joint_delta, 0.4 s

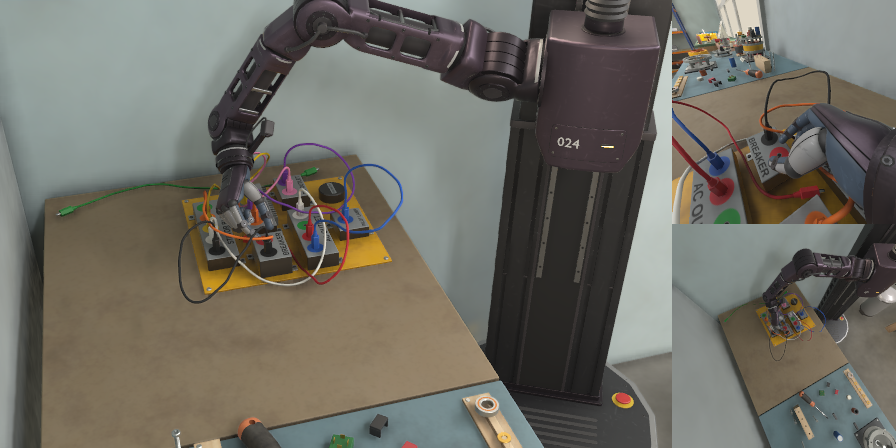R joints 144 59 122 83 -113 -69 -89, 312 -512 56, 19 65 -73, 95 -31 -3, 12, tips 13 22 104, 13 57 105, 5 37 62, -8 34 54, -18 32 50. Torso joints 575. Base. Camera 1415 -99 829, -81 -21 -55, -24 97 -1

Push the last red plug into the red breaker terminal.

R506489491505502494504501t500500500i499502500m500500500r500500501l501500501
